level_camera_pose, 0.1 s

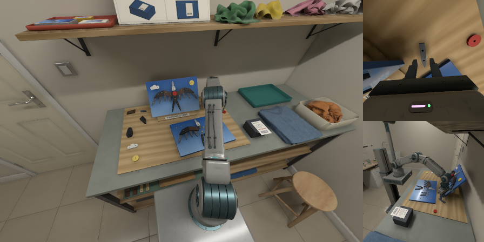R 215 657 768, -1 100 -2, 95 0 -32, 32. Base. Head -14 47. Camera 1543, 0 73 68, 100 0 0
R554664442499600498595500468032 B500500500 E500500

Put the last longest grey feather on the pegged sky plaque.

R555667444500600499595500470032
